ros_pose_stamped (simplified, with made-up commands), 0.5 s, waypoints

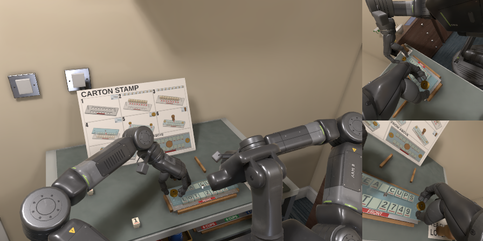R 448 -121 58, 1 -1 -100, 98 -21 1, 28, tips 14 25 124, 24 67 125, 7 68 125, -10 42 58, -22 41 53. L 449 83 60, -1 -1 -100, 34 94 -1, 28, tips 15 -26 124, 24 -68 126, 6 -68 125, -10 -43 57, -22 -41 51. Base. Camera -158 330 723, 78 -34 -52, -38 -93 4
right_pose: {position: {x: 0.4480, y: -0.1206, z: 0.0580}, orientation: {x: 0.778, y: 0.628, z: 0.002, w: 0.006}}
right_gripper: {position: 0.0275}
right_thumb: {thumb_x: 0.0141, thumb_y: 0.0248, thumb_z: 0.1244}
right_index: {index_x: 0.0241, index_y: 0.0667, index_z: 0.1249}
right_middle: {middle_x: 0.0067, middle_y: 0.0679, middle_z: 0.1254}
right_ring: {ring_x: -0.0103, ring_y: 0.0423, ring_z: 0.0579}
right_little: {little_x: -0.0220, little_y: 0.0410, little_z: 0.0529}
left_pose: {position: {x: 0.4492, y: 0.0833, z: 0.0600}, orientation: {x: -0.170, y: -0.985, z: 0.004, w: 0.003}}
left_gripper: {position: 0.0278}
left_thumb: {thumb_x: 0.0149, thumb_y: -0.0255, thumb_z: 0.1244}
left_index: {index_x: 0.0245, index_y: -0.0684, index_z: 0.1256}
left_middle: {middle_x: 0.0056, middle_y: -0.0684, middle_z: 0.1252}
left_ring: {ring_x: -0.0099, ring_y: -0.0429, ring_z: 0.0574}
left_little: {little_x: -0.0220, little_y: -0.0410, little_z: 0.0515}
base: {forward: 0.0000, left: 0.0000, turn_left: 0.000}

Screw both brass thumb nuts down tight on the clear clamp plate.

right_pose: {position: {x: 0.4486, y: -0.1220, z: 0.0578}, orientation: {x: 0.389, y: 0.921, z: 0.005, w: 0.003}}
right_gripper: {position: 0.0277}
right_thumb: {thumb_x: 0.0152, thumb_y: 0.0249, thumb_z: 0.1244}
right_index: {index_x: 0.0236, index_y: 0.0679, index_z: 0.1254}
right_middle: {middle_x: 0.0068, middle_y: 0.0681, middle_z: 0.1254}
right_ring: {ring_x: -0.0102, ring_y: 0.0404, ring_z: 0.0651}
right_little: {little_x: -0.0218, little_y: 0.0400, little_z: 0.0577}
left_pose: {position: {x: 0.4482, y: 0.0824, z: 0.0604}, orientation: {x: 0.317, y: -0.948, z: 0.009, w: -0.003}}
left_gripper: {position: 0.0282}
left_thumb: {thumb_x: 0.0152, thumb_y: -0.0257, thumb_z: 0.1244}
left_index: {index_x: 0.0235, index_y: -0.0682, index_z: 0.1256}
left_middle: {middle_x: 0.0066, middle_y: -0.0682, middle_z: 0.1252}
left_ring: {ring_x: -0.0099, ring_y: -0.0399, ring_z: 0.0644}
left_little: {little_x: -0.0215, little_y: -0.0398, little_z: 0.0565}
